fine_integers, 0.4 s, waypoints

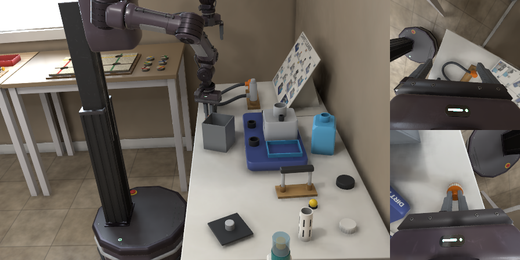R 403 -28 39, 0 0 -100, -93 36 0, 13. L 421 373 268, 1 0 -100, 94 34 1, 110. Base. Camera 467 -1645 872, -7 87 -49, 100 4 -8
40284,-2782,3874,-17757,25907,10,1285,42085,37279,26846,18007,25663,42,11000,0,0,0

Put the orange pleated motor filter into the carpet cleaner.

41010,-7864,17042,-18606,25262,-11,1075,42075,37256,26854,18009,25664,42,11000,0,0,0
